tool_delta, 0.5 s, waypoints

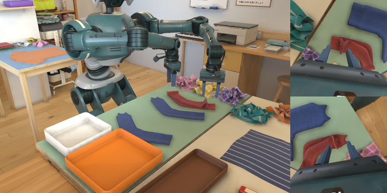R 136 492 1230, 0 100 1, -30 -1 95, 50. L 306 492 1067, -1 100 0, -97 -1 26, 50. Base. Camera 565, 0 42 91, 100 1 0

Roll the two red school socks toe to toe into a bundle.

R499508489500500500500 L498492490500500500500 B500500500
